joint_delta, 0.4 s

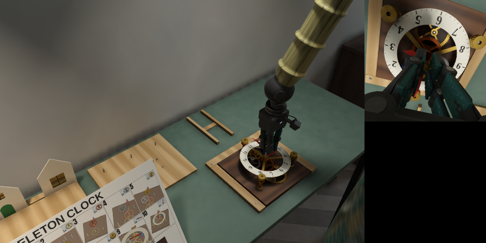R joints 130 21 4 120 -63 -19 45, 602 -300 126, 0 0 -100, -5 100 0, 11. Torso joints 822. Base. Camera 80 381 918, 65 -41 -64, -56 -83 -3

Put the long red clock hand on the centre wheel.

R496496498498500505503497 B500500500
